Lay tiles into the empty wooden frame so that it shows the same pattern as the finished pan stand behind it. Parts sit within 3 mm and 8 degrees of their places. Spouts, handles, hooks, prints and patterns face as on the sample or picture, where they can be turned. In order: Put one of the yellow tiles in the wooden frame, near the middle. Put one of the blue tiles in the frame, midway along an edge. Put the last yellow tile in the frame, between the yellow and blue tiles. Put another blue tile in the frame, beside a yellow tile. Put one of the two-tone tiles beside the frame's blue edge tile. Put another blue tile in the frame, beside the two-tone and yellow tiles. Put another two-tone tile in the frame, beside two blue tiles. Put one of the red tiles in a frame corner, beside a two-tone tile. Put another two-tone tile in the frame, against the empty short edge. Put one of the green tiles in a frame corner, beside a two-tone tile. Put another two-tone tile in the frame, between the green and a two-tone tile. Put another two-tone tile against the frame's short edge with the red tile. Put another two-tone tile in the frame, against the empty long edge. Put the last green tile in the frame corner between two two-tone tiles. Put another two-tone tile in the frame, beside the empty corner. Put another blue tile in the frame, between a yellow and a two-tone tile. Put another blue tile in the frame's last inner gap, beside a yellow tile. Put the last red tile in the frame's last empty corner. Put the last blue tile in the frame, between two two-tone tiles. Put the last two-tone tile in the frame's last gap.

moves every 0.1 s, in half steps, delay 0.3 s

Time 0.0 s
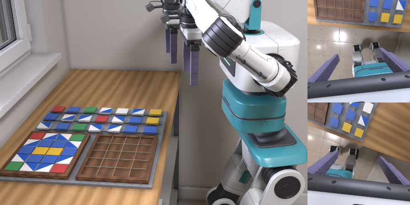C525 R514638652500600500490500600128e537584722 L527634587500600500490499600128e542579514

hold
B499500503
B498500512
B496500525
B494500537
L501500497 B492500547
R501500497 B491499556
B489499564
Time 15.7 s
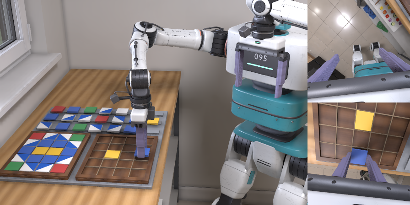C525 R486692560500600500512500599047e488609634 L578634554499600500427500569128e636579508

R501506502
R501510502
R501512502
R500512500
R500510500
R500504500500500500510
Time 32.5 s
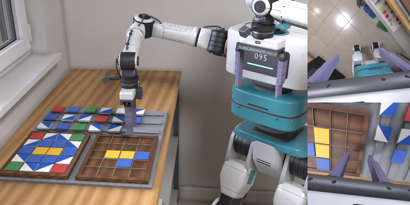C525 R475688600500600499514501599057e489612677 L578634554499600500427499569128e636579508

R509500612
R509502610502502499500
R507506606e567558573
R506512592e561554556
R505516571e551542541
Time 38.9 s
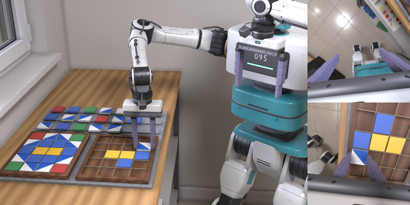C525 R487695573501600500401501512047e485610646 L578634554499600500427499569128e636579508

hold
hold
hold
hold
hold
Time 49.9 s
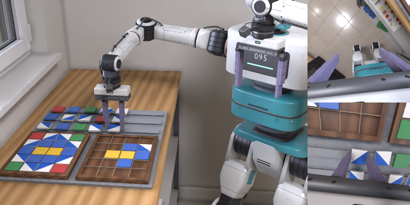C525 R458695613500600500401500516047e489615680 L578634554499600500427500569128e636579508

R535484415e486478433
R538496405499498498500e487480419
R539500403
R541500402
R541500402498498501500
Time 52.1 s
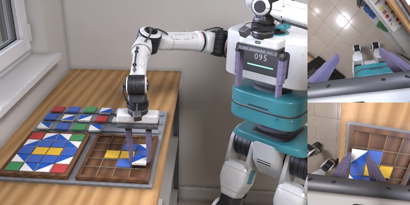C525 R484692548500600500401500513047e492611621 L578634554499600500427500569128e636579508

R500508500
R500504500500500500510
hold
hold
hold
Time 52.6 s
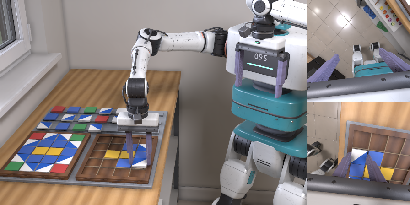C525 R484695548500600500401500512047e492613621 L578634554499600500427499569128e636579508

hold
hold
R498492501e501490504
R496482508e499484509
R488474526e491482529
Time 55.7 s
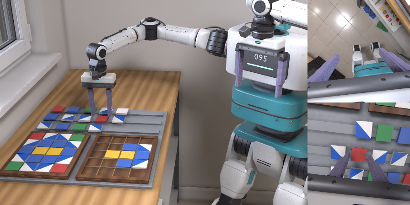C525 R442692635500600500401500516057e493618690 L578634554499600500427500569128e636580508

R500518500
R500512500
R500508500
hold
hold
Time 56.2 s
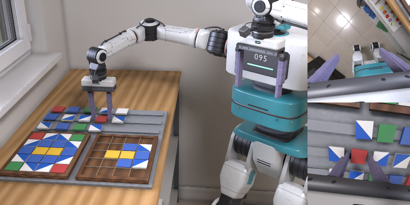C525 R442697635500600500401500516057e493619689 L578634554499600500427500569128e636580508

R500498500500500500485
hold
hold
hold
hold
hold
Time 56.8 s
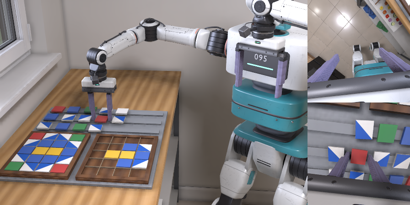C525 R442697635500600500401500516054e493619689 L578634554499600500427499569128e636580508

hold
R501492497
R502480495
R509466478
R518460457
R528470432e485478465
R536484412500498500500e483472453
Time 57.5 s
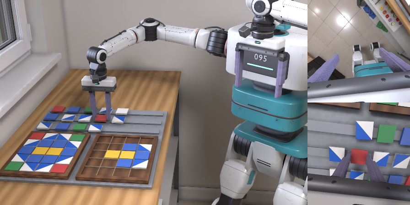C525 R443694634500600500401500516047e493618689 L578634554499600500427500569128e636580508

R539496403
R540498400
R542500399
R542500399
R540500400e491484422
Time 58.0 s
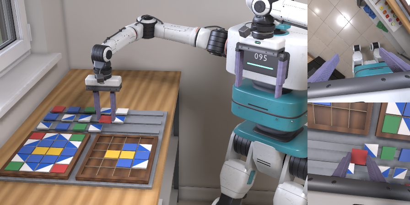C525 R451689613500600501401500515047e488612675 L578635554500600500427500569128e636579508

R540500400498498501500e494482415
R540498400
R542500401
R540500400499498498500
R540500400
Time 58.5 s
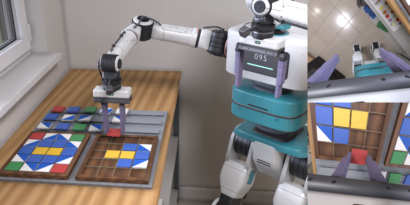C525 R462689585500600501401500514047e485609653 L578634554499600500427500569128e636579508

R540500400e521498407
R540500400
R541502402
R538506407498498501500
R532512420
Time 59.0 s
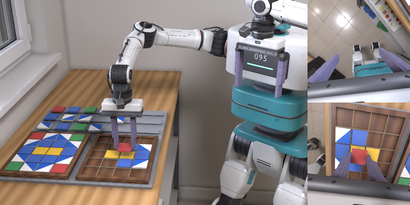C525 R473689558501600501401501513047e490609627 L578634554499600500427500569128e636579508

R523516436
R515514460
R508510480
R502504493
hold
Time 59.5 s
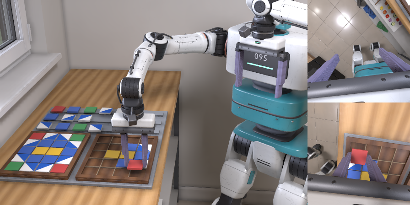C525 R482692536501600501401501512047e499615608 L578634553499600500427500569128e636579508

hold
R498504501
R498508501
R501512502
R500510500
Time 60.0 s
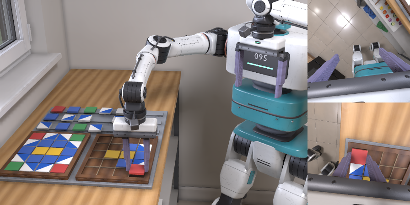C525 R482693535500600500401500513047e500616607 L578634554499600500427500569128e636579508

R500508500
R500504500501500502510e503494501
Re503492497
R500500500500500500500
hold
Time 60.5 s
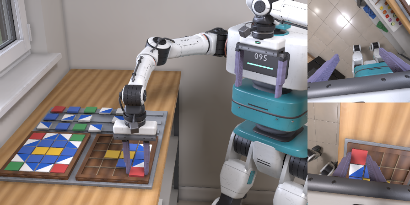C525 R482695535500600500401500512047e500616607 L578634554499600500427500569128e636579508

hold
hold
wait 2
R499492503
R496482508
R491472529
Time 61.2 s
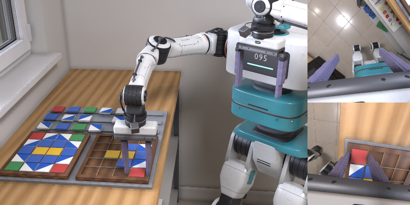C525 R482695535500600500401500512057e500616607 L578634554499600500427499569128e636579508

R483468553
R473476578500502500500
R469490597e458474594
R468498605
R467500606
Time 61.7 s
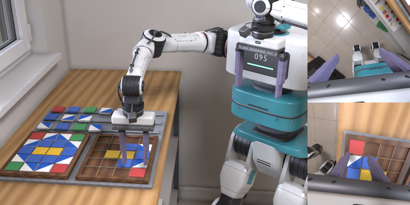C525 R479689545499600500401499513057e493611619 L578634554499600500427499569128e636579508

R467500606502502499500
R467500606
R467500606e493498596
R465500607
R467500606501502497500
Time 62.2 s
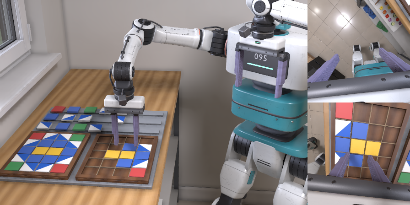C525 R469689577499600500401499514057e486609647 L578634554499600500427499569128e636579508

R467502606
R465500607
R465500607e520514584
R467500606503502501500
R467500606
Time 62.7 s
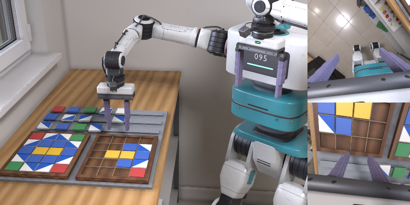C525 R461689604500600499401500515057e488612674 L578634554499600500427499569128e636579508

R467500606500502500500
R464500605
R466502604
R468504599503502501500
R472510585
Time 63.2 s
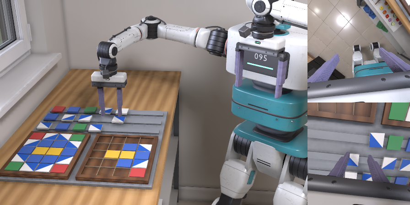C525 R452689633500600499401500516057e496619694 L578634554499600500427499569128e636579508

R477516566
R485516542
R493512522
hold
R501502502
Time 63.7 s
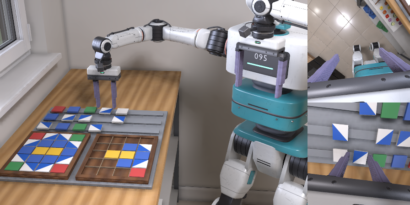C525 R445692653500600500401500517057e502624703 L578634554499600500427499569128e636579508

R500500500
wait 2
R500508500
R500516500
R500520500
R499518498
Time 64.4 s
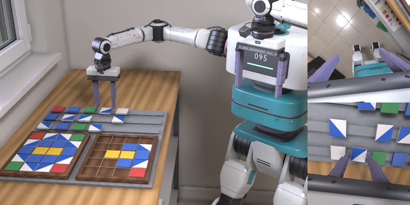C525 R445693654500600500401500517057e502624703 L578634554499600500427499569128e636579508

R500512500
R500508500
hold
hold
R500500500500500500485
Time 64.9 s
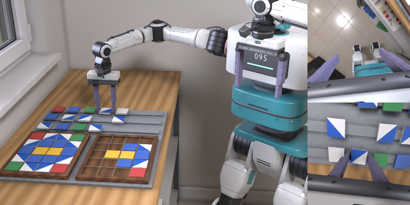C525 R445697654500600500401500517057e502624703 L578634554499600500427500569128e636579508

hold
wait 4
R499498498
R499490498
R500480496
R506468481
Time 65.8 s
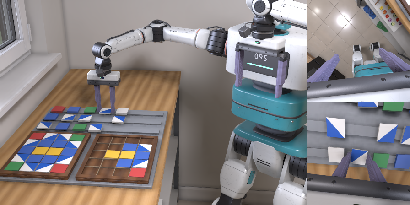C525 R445697654500600500401500517047e502624703 L578634554499600500427500569128e636579508

R511462460500498500500
R518470434
R525482416
R527494407500498500500e472472453
R528498402e470466447
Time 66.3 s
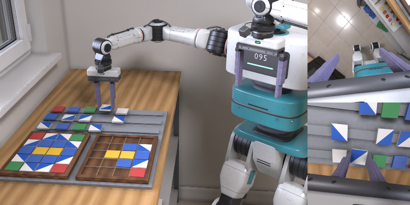C525 R446690648500600500401500516047e499622700 L578634554499600500427500569128e636579508

R528498402497498499500
R529500404499498498500
R528500402
R528500402498498501500
R529502404e481478426
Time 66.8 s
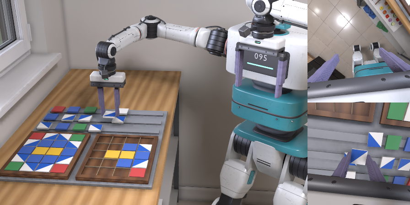C525 R454689622500600500401500515047e491614684 L578634554499600500427500569128e636579508

R526506409498498501500
R520512422
R518516440499498498500
R511514462
R504510482498498501500
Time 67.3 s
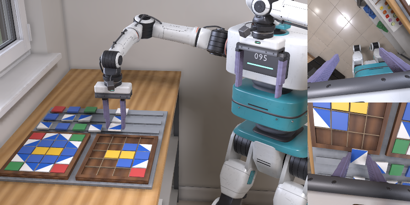C525 R461690597500600500401500513047e486610664 L578634554499600500427500569128e636579508

R500504494
hold
hold
hold
R501506502
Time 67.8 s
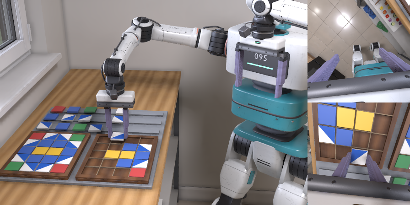C525 R463692589500600500401500512047e485611660 L578634554499600500427500569128e636579508

R501510502
R501512502
R498512501
R498508501
R500504500500500500510
hold
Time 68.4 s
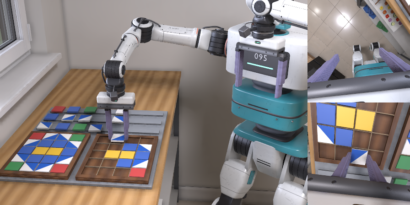C525 R463695590500600500401500512047e485612660 L578634554499600500427499569128e636579508

hold
hold
hold
hold
hold
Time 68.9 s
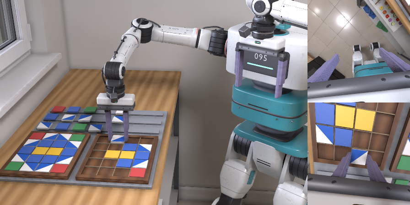C525 R463695589500600500401500512057e485612660 L578634554499600500427499569128e636579508

hold
R500492500
R498484505
R489474521
R478468540
R467476561e509492548
R460488577
